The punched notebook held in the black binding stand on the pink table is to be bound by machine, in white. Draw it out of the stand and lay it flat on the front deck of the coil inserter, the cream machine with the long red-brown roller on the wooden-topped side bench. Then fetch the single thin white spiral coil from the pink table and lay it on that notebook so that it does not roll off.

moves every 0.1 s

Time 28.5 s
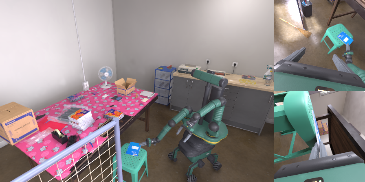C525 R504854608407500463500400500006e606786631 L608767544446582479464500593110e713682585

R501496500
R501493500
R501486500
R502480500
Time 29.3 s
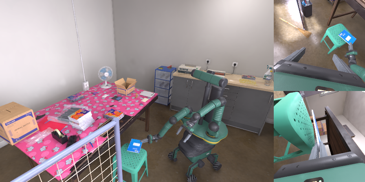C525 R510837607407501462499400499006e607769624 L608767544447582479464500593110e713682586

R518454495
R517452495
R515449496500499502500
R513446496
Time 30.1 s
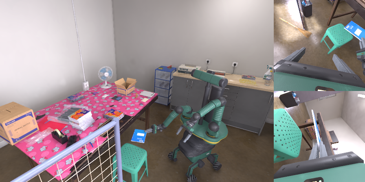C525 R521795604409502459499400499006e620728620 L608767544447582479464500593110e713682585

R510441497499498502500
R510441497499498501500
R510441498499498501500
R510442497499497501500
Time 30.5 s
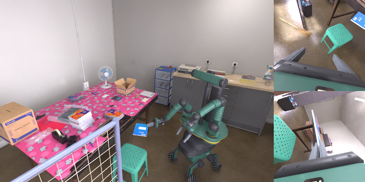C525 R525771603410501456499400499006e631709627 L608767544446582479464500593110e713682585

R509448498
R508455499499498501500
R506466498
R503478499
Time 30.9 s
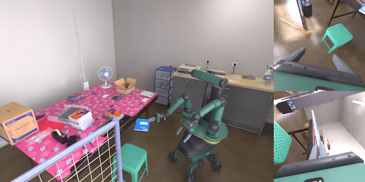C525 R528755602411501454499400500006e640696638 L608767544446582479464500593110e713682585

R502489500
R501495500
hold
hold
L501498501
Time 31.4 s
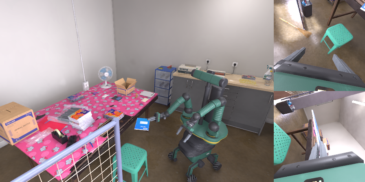C525 R528753602411501454499400500006e642695639 L608767544446582479464500593110e713682585

R501495501 L501496501
R501491501e498494501 L501491501e500493499
R501485501e497488500 L501486500e499487499
R501480501499500501500e497483498 L501481500e498481499
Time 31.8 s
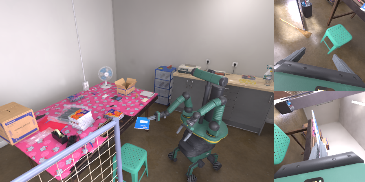C525 R528749602411501454499400500006e641692639 L608763544446582479464500593110e713680585

R501477500e499480499 L501478500e499479500
R501473500e501478501 L501473500e500478500
R501472500500500501500e502477502 L501472501e501479500
R501474500e500479501 L501475501e500479500
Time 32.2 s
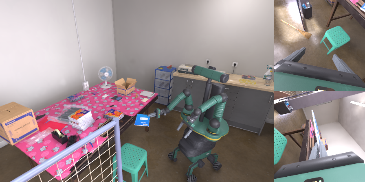C525 R528739602411500454500400500006e642683640 L609752545446582479464500593110e714671586

R501477501e499480499 L501478500e498479500
R501477501e499480499 L500478500e498479500
R501477500e500480499 L500477501e499479499
R501477500e499480499 L501478501e499479499
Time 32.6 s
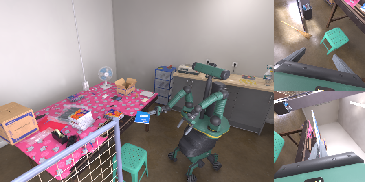C525 R528730602411500454500400500006e642674640 L608743545446582479464500593110e714662586

R501477501e499480499 L501478500e499479500
R501478501e499480498 L501479500e499479500
R501477500e500480499 L501478501e499479500
R501477500e499480499 L501478501e499479499
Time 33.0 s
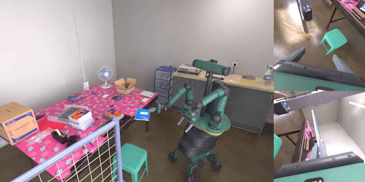C525 R528721602411500454500400500006e642665640 L608734544446582479464500593110e714653586

R501477501e499480499 L501477501e499479499
R501477501e499480499 L501477501e499479500
R501478501e499480498 L501478500e499479500
R501477500e499480499 L501478500e499479499
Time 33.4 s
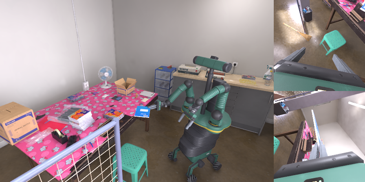C525 R528712602411500454500400500006e642656640 L608725544446582479464500593110e714644586

R501477500e499480499 L501478501e499479499
R501477501e499480499 L501478501e499479500
R501478501e499480498 L501478500e499479500
R501477501e499480498 L501478500e499479499
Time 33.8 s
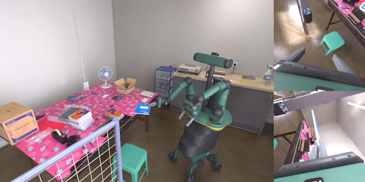C525 R528704602411500454500400500006e642647640 L608717544446582479464500593110e714635586

R501476500e499480499 L501478501e499479499
R501479500e498481498 L501480501e498479499
R501484501e496483495 L501484501e497479499
R501489501e497489495 L501490500e497486499
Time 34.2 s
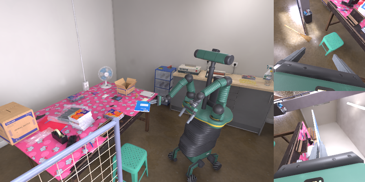C525 R528696602411500454500400500006e641639640 L608710545446582479464500593110e713627585

L501495500
hold
hold
hold
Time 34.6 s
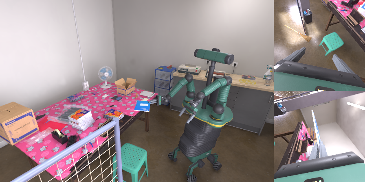C525 R528696602411500454500400500006e641638639 L608709544446582479464500593110e713625585

hold
hold
Re497499504
Re494497509
hold
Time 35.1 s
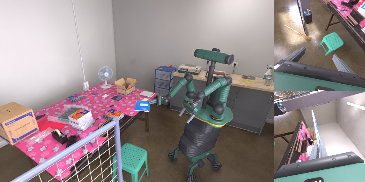C525 R528696602411500454500400500006e640637641 L608709544446582479464500593110e713625585

Re496499506
hold
hold
hold
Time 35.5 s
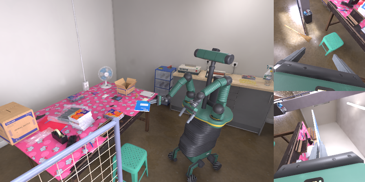C525 R528696602411500454500400500006e639637643 L608709544446582479464500593110e713625585

B499499498
B495497492
B488493482
B481488471
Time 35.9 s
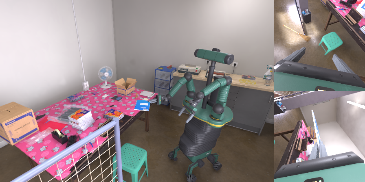C525 R529696608410500456500400499006e641637647 L607710548446582481467500594110e713625588

B475483460
B469480451
B463478443
B458476435
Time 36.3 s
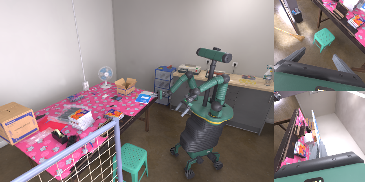C525 R535696648405500470500400500006e652636669 L605709577444582489481500598110e715625600

B455473430
B452472426
B450472424
B450471423
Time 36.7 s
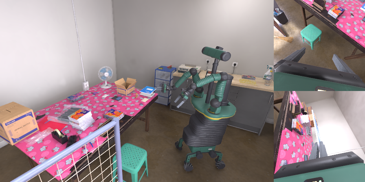C525 R557696704400500492500400500006e676636699 L609709620443582502503500600110e722625617

B451471423
B452472425
B454474430
B458475436
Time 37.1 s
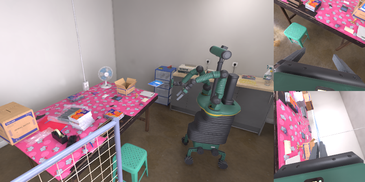C525 R592696756401500515500400500006e706637723 L623709662445582514526501597110e732625633

B463478442
B468481450
B474484459
B481487469
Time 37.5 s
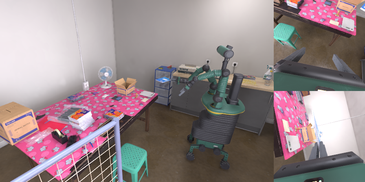C525 R622696785405500530500400500006e729637735 L638709688447582523541500591110e741625642

B488492480
B494496491
B497497494
B495493487
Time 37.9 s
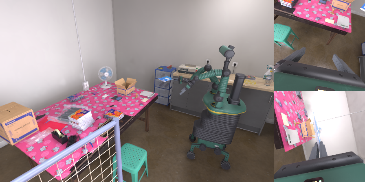C525 R631696792406500534500400500006e736637737 L642709694449582525544500590110e743625644

B491487476
B485480465
B480474455
B477470446
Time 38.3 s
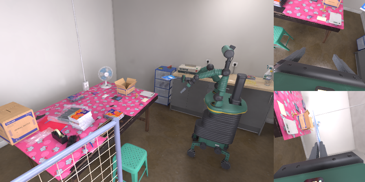C525 R650696810410500544499400499006e750637746 L652710711452582531554500584110e748625653

B474467438
B470464432
B467462427
B466461424
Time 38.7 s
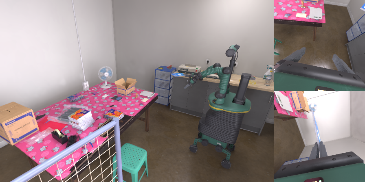C525 R697696842421500561500400500006e781636758 L679709746459582540570500572110e760625667

B466460423
L501498499 B466460424
B467461425
B469462429
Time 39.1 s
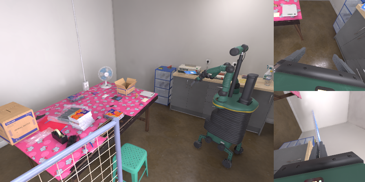C525 R757696866437500578500400500006e819636764 L717709776469582548584500553110e777625680

B472465434
B475469441
B478473449
B482478459
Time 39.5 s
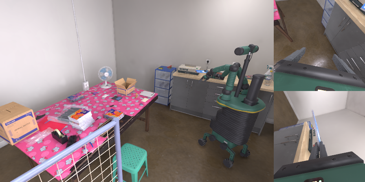C525 R808696874453500588500400500006e849637762 L751709793478582553593501537110e792625688

B487483469
B492489480
B496495491
hold
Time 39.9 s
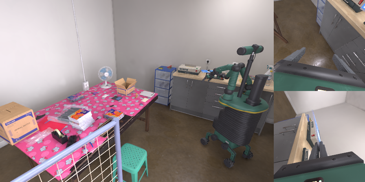C525 R826696874459500591500400500006e859637760 L764709797482582555595500531110e798625690

hold
hold
hold
hold
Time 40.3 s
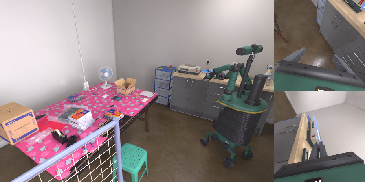C525 R824696874459500591500400500006e859637760 L763709797482582555595500531110e798625690

R505500502501501500500
R509503505501502500500
R518508511501504500500
R527512517501506500500
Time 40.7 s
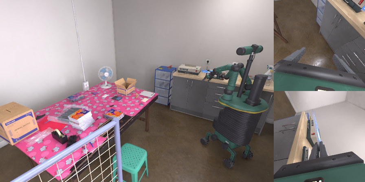C525 R828698876462500592499400499006e858638763 L763709797482582555595500531110e798625690

R536515522501509499500
R541518523500510499500
R544518522500511500500
R545518521500511501500
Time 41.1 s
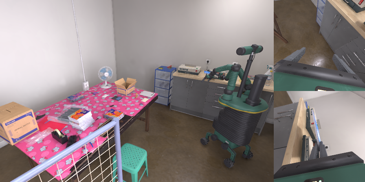C525 R845706886475500597498400500006e856645772 L763709797482582555595500531110e798625690

R545518520500510502500
R542519518500509502500
R535519515501508501500
R526519513501506501500
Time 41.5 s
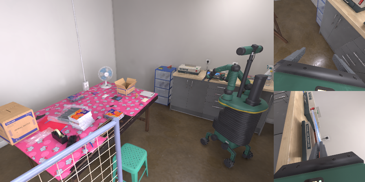C525 R862715895488500599500400500006e855653781 L763709797482582555595500531110e798625690

R516517510
R508514507
R503509503
R501504501
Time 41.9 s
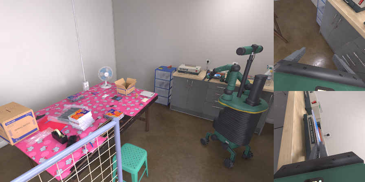C525 R867722899490500600500400500006e855659787 L763709797482582555595500531110e798625690

hold
hold
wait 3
R500496498
hold
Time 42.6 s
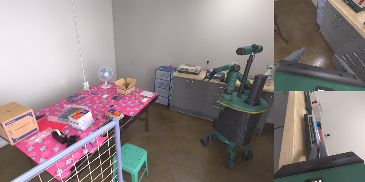C525 R867722899490500600500400500006e855660787 L763709797482582555595500531110e798625690

R500497498
hold
hold
R501499499
R501500499
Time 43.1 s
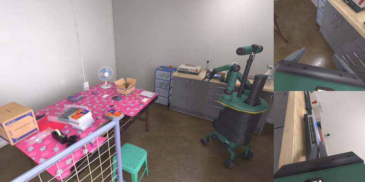C525 R867722899490500600500400500006e855660787 L763709797482582555595500531110e798625690

R500501499
R500501498
R500502498
R500502499
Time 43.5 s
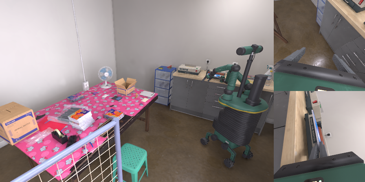C525 R867724898490500600500400500006e855661788 L763709797482582555595500531110e798625690

R500502499
R500498499
hold
hold
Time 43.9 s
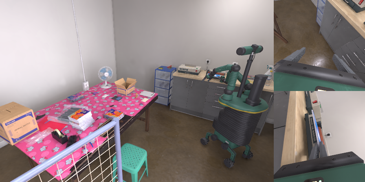C525 R867724898490500600500400500006e855661788 L763709797482582555595500531110e798625690

hold
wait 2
R500498499500500500520
hold
hold
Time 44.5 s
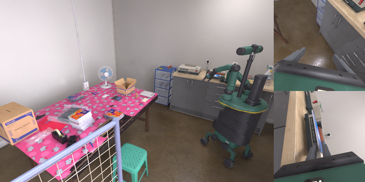C525 R867724898490500600500400500026e855661788 L763709797482582555595500531110e798625690

hold
R500499497
R499499493
R498498487
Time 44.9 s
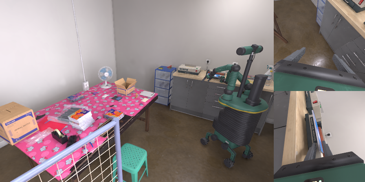C525 R867724897491500600500400500026e855660787 L763709797482582555595500531110e798625690

R497498480
R494498475499500500500
R490498473497500501500
R486500476493499503500
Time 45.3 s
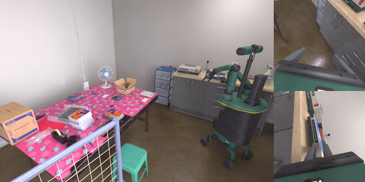C525 R864724888490502600501400502026e853656783 L763709797482582555595500531110e798625690

R482501483489498505500
R477501488486498506500
R474500488484497505500
R471498485483495505500
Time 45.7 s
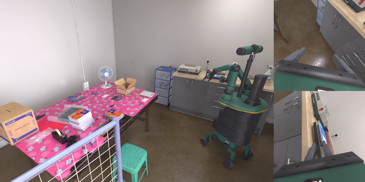C525 R855725882487520597508403521026e856646773 L763709797482582555595500531110e798625690

R471495481482494504500
R471492476482494502500
R470488471483493501500
R472484466483492499500
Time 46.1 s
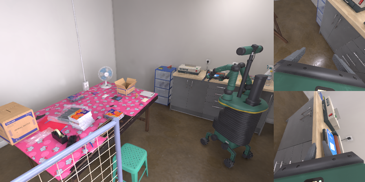C525 R842722872477543588509411545026e864635761 L763709797482582555595500531110e798625690

R476481461484491497500
R481479456485491495500
R487477453486491493500
R492476451487491491500
